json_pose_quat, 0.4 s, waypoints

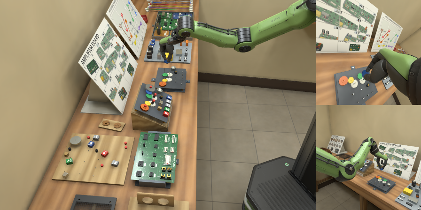R 554 -510 139, 0 0 -100, 32 -95 0, 2, tips 15 34 124, 16 58 125, 6 45 63, -10 43 55. Base. Camera 1006 648 894, -25 -72 -64, -94 34 -2
{"arm": {"position": [0.554, -0.510, 0.139], "rotation": [0.002, -0.987, -0.161, 0.000], "gripper": 0.002, "thumb": [0.015, 0.034, 0.124], "index": [0.016, 0.058, 0.125], "middle": [0.006, 0.045, 0.063], "ring": [-0.010, 0.043, 0.055]}, "base": [0.000, 0.000, 0.000]}

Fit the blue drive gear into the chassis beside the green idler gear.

{"arm": {"position": [0.547, -0.559, 0.097], "rotation": [0.000, -0.993, -0.120, 0.000], "gripper": 0.000, "thumb": [0.016, 0.048, 0.120], "index": [0.018, 0.045, 0.120], "ring": [-0.010, 0.042, 0.056]}}
